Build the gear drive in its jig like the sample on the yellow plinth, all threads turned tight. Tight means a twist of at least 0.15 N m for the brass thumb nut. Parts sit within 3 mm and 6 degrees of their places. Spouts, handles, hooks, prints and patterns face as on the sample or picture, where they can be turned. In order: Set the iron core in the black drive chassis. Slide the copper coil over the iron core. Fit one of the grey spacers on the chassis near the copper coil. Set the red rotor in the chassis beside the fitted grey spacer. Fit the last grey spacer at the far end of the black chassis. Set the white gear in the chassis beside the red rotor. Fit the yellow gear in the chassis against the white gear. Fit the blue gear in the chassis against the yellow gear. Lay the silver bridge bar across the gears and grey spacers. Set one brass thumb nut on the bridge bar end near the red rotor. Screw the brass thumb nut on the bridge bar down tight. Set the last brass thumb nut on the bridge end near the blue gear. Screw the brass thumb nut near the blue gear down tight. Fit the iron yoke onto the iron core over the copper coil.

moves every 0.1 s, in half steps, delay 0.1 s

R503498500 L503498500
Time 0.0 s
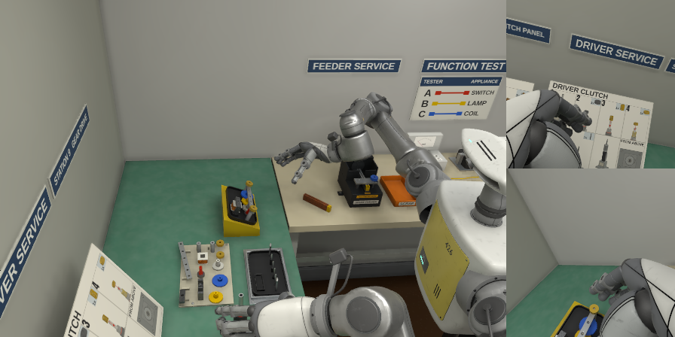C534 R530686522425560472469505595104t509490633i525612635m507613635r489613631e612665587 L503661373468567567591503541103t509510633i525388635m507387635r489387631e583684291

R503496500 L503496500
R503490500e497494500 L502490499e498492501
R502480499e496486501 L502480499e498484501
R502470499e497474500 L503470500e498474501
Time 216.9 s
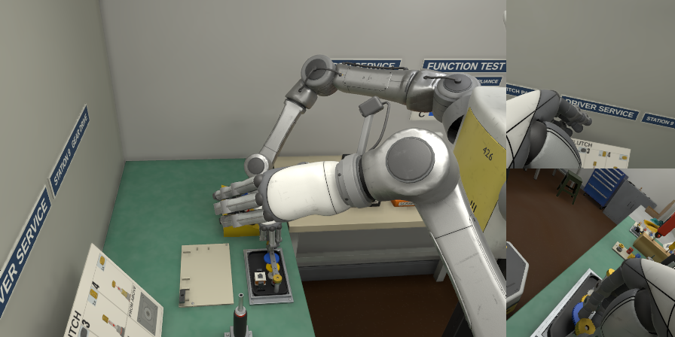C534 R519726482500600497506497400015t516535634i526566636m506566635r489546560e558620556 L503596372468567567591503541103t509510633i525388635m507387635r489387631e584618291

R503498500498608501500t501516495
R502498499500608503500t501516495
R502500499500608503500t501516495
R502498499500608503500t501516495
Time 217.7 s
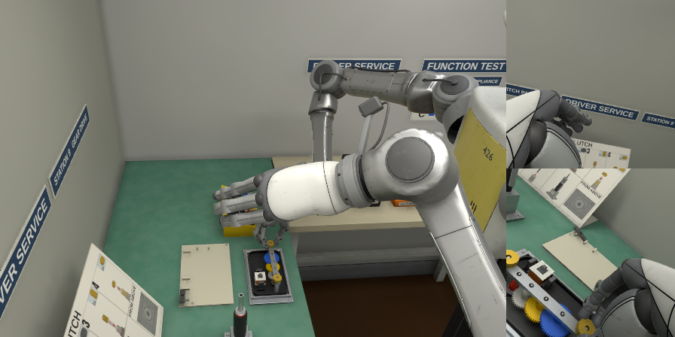C534 R519726482497600499400497494015t516535634i526566636m506566635r489547560e563631559 L503596372468567567591503541103t509510633i525388635m507387635r489387631e583618291

R500500497501608502500t501517495
R500500497503602500500t500512497i499493498m500496499e466564426
R499498498503576500500t500504499i500498499m500499499
R499498498503544500500t500499500i500501500m500501500
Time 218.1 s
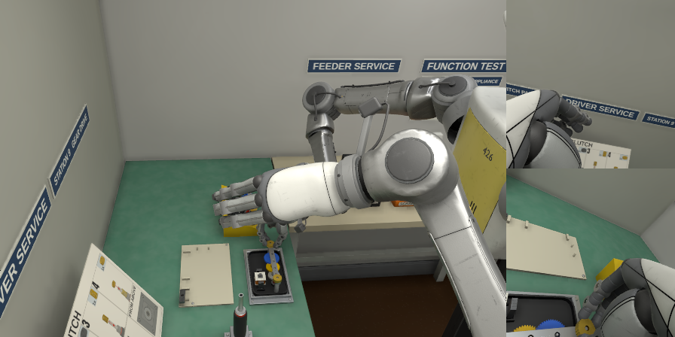C534 R519726481497600501421497561016t516533635i526566636m506567635r489547560e557643547 L503596372468567567591503541103t509510633i525388635m507387635r489387631e584618291

R500500500503520500500
Ri499501500
Rt500500499i500501500m500501500
Rt500498500i500503500m500503500
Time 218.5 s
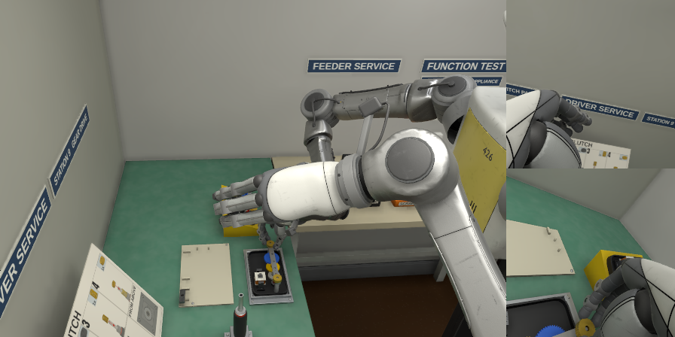C534 R519726481497600502425497566019t516532634i526567636m506568635r489547560e556645544 L503596372468567567591503541103t509510633i525388635m507387635r489387631e584618291

Rt499494500i500509500m500507500r500499503
Rt499494500i500507500r500497507
Rt499496500m501503500r500497507
R500498500t500499500r500498507
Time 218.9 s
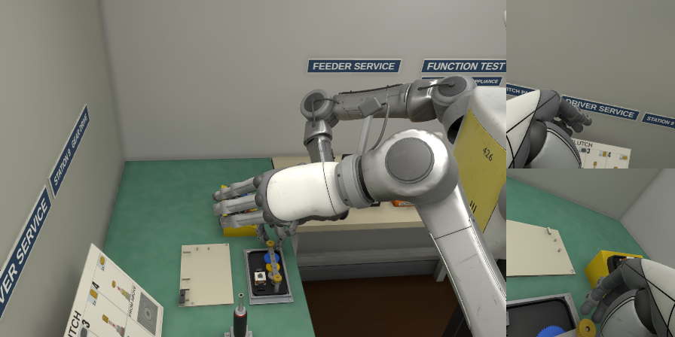C534 R519726481497600502424496565032t515526634i526575636m506575635r489544566e556645544 L503596372468567567591503541103t509510633i525388635m507387635r489387631e584618291

Ri500499500
Rt500501500r500500503
hold
hold
R503498503498482501500
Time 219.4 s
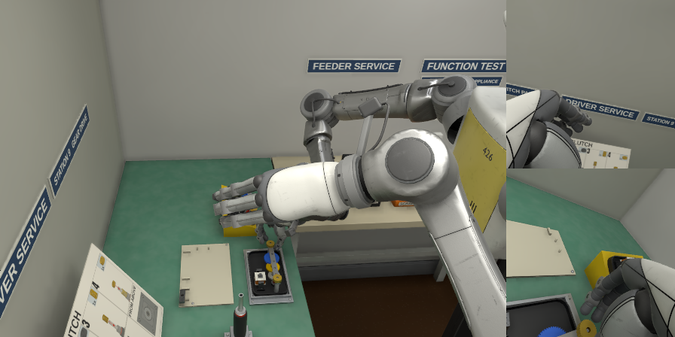C534 R519726481497600502424496565031t515527634i526574636m507574635r489544571e556645544 L503596372468567567591503541103t509510633i525388635m507387635r489387631e584618291

R503496503498462501500e505472525
R504496505500440500500
R504496505500426500500
R505500503500416500500e523448552
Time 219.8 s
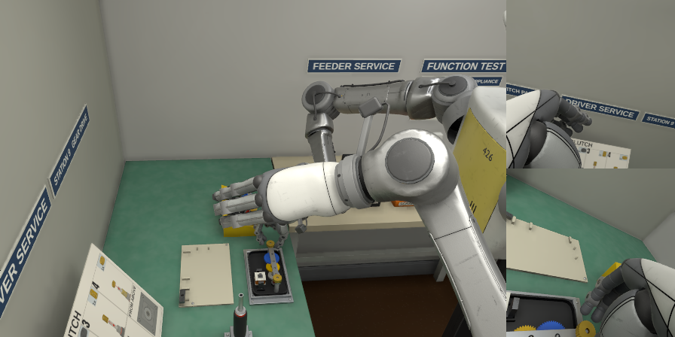C534 R519726481496600502405496532031t515527634i526574636m507574635r489544571e559638552 L503596372468567567591503541103t509510633i525388635m507387635r489387631e584618291

R505504503500418500500
R503502503497440500500
R503500503497464500500t500502500i500497500m500499501
R501498502497484500500t501506500i500493500m500495500
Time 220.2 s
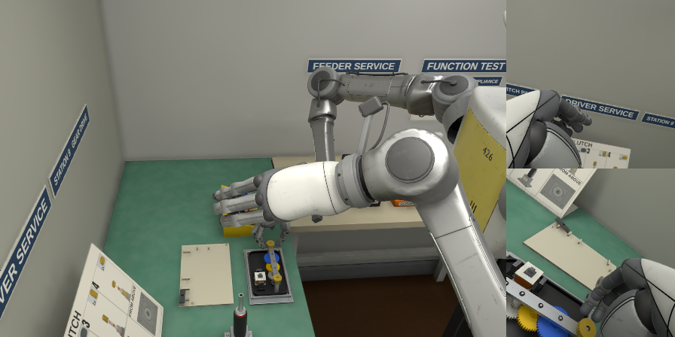C534 R519726482496600500401496489030t515528634i526573636m507574635r489544571e563631559 L503596373468567567591503541103t509510633i525388635m507387635r489387631e584618291

R500500500t501509500i500490500m500492500
Rt502510500i500493500m500490500
R500498500500500500500t500500499i500494500m500495500
Rt501509497i499494498m500497498
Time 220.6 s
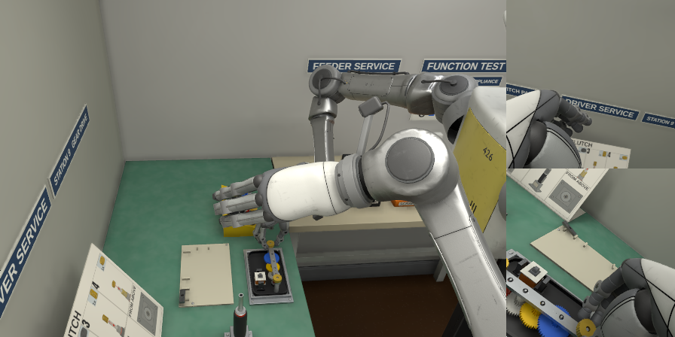C534 R519726481496600499401496486018t515532635i526565636m507567636r489544571e563631559 L503596372468567567591503541103t509510633i525388635m507387635r489387631e584618291

Rt503526490i497487495m499490494r500500498
Rt505541482i496481492m499483491r500500497
Rt506545478i496479490m499481490r500500497
Rt506543478r500500497
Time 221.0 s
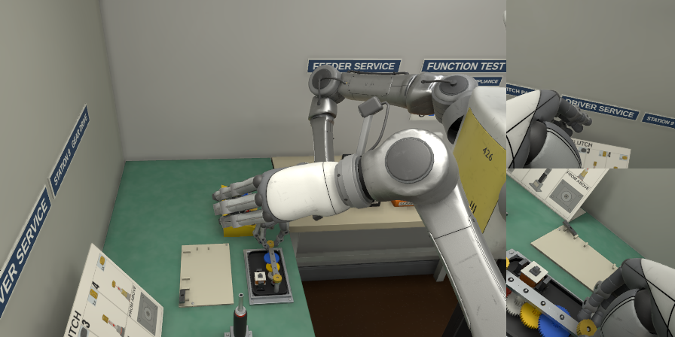C534 R519727481497600499401497486014t516534634i526562635m508566635r489544568e563631559 L503596372468567567591503541103t509510633i525388635m507387635r489387631e584618291

Rt506543478i495480491m497480490r500500497
Rt506543478i494482492r500500497
R500498503500502500500t506542479r500501497
R498498504501512502500t505542479i497479491r500501497e492504491
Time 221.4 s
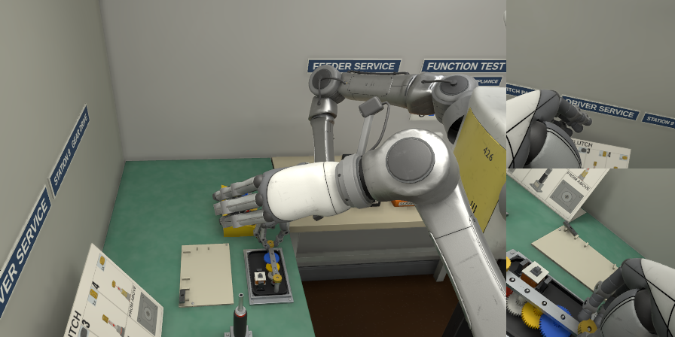C534 R519726481497600499401497487012t516535634i524563635m502564634r489544565e563631559 L503596372468567567591503541103t509510633i525388635m507387635r489387631e584618291

R500498506501526502500t505542479i497478490r500501497
R498500504500544500500t505542479r500501497e484522474
R498502501500558500500t504540479i493481491
R500500503501564502500t504539480m504483491r500501499
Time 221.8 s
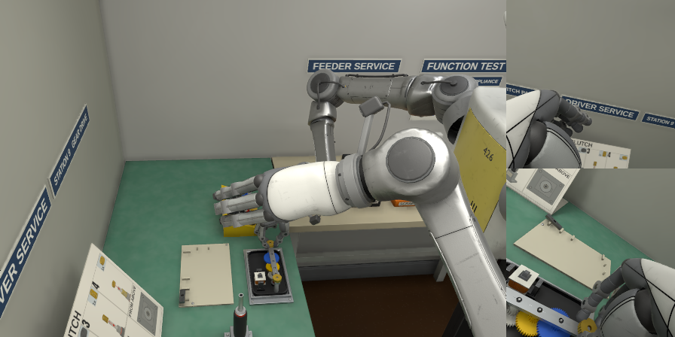C534 R519727481497600500401497514010t516536634i527562635m502564634r489545561e560635555 L503595372468567567591503541103t509510633i525388635m507387635r489387631e583618291

R498500504501564502500t504539480i495481491e479538457
R498500504500564500500t503539480m502483491
R498500501500560500500t503539481m499483491
R501500502503546500500t503539481i496482492m499483492
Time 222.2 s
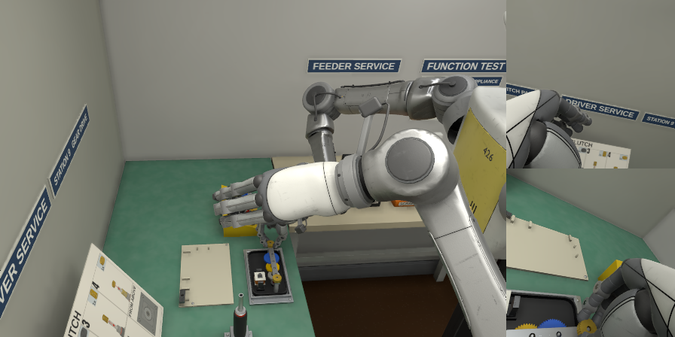C534 R519727481497600501419497558012t516535634i525562635m505566634r489546561e557643547 L503596372468567567591503541103t509510633i525388635m507387635r489387631e583618291

R501500504503528500500t503539480i496481491m501482491
Rt503541479i496481491
Rt502531487i496485494m500485493
Rt500511497i499495498m499495498
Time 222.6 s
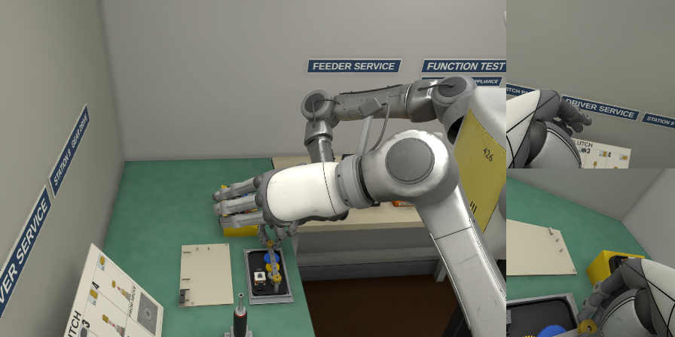C534 R519727481497600502424497564012t516535634i527562635m507566635r489546561e557646545 L503596372468567567591503541103t509510633i525388635m507387635r489387631e583618291

R500500503500502500500t500500499i500501500m499500500
Rt500500499
Rt500500499i499501500m500501500
Rt500501500i499501500m500501500
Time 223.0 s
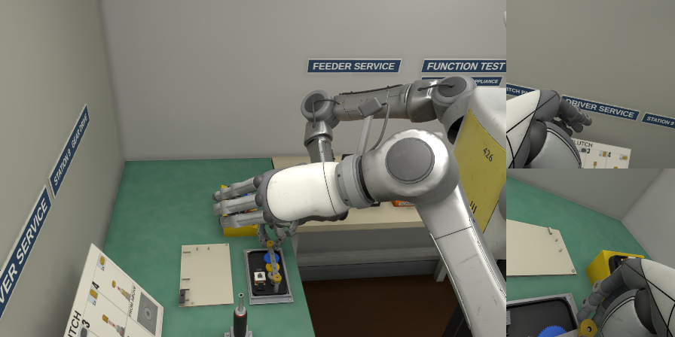C534 R518727481497600502424497565017t516532634i527563635m506567635r489546561e557646545 L503596372468567567591503541103t509510633i525388635m507387635r489387631e583618291

Rt500499500i500503500m499503500
Rt499496500i500509500m500508500r500499503
R504498502t499494500i500512500m501508500r500499506
Rt499496500i499508500m501505500r500499506e495494497
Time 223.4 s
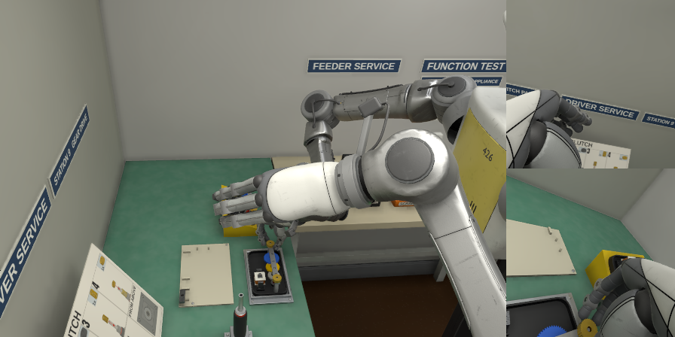C534 R519727481497600502424497565028t515528634i526572635m506574635r489545564e557646545 L503596372468567567591503541103t509510633i525388635m507387635r489387631e584618291

Ri499502500m501501500r500499506
Rt500501500m500499500r500499505
hold
hold
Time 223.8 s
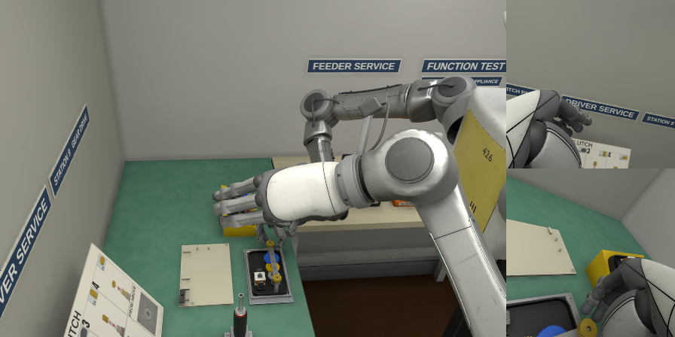C534 R519727481497600502424497565030t515527634i526574635m506574635r489544571e556645544 L503596372468567567591503541103t509510633i525388635m507387635r489387631e583618291

hold
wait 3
R503496503500478500500
R503494503500452500500
R503494503500422500500e517448551
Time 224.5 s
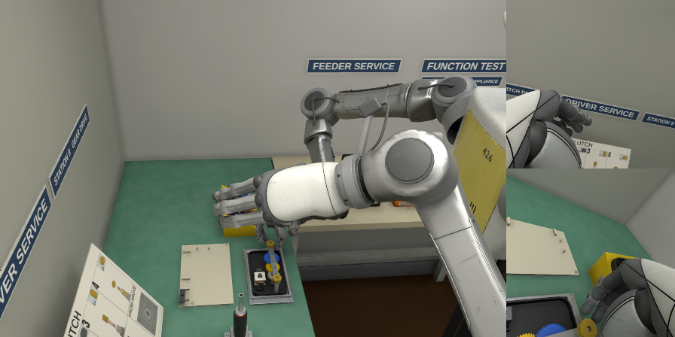C534 R519726481497600502415496552030t515527634i526574635m506574635r489544571e557643548 L503596372468567567591503541103t509510633i525388635m507387635r489387631e583618291

R505498503498404501500e525438560
R505500503498420501500
R504500505498450501500i500499500m501499500
R501498502497476500500t501504500i500495500m501496500
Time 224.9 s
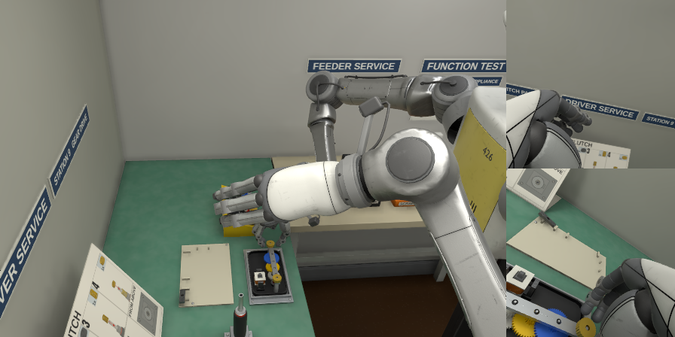C534 R519726482496600501400496502030t515527634i525574635m507574635r489544571e561633557 L503595373468567567591503541103t509510633i525388635m507387635r489387631e584618291

R500498500t501507500i500492500m500492500
Rt502510500i500490500m500490500
Rt501509500i500495500m500494500
Rt500499500i500499500m499500500
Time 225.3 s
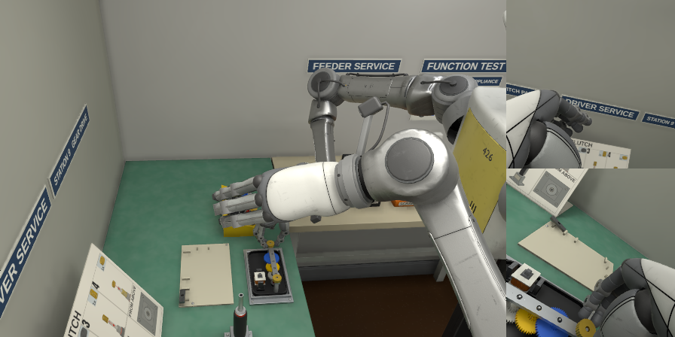C534 R519726482496600499400496498018t515532635i526566636m507567636r489544571e562632558 L503596372468567567591503541103t509510633i525388635m507387635r489387631e584618291

Rt501515495i498493497m499493496r500500499
Rt503531487i497484494m499485493r500500497
Rt505542479i496479491m499480490
Rt505541479r500500497
Rt505541480i497479491m500480490r500500497
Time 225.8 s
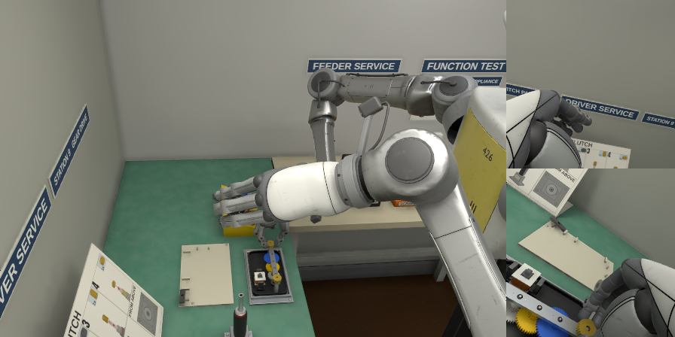C534 R519726481496600499400496498013t516535633i525565635m505565634r489544568e562633558 L503596372468567567591503541103t509510633i525388635m507387635r489387631e584618291

Rt505540480i498478490r500500497
R500498503501504502500t504540480i497478491r500500497
R500498503501516502500t504540480i494481492r500501497e490504488
R500500503500530500500t504540480i493483493r500501497
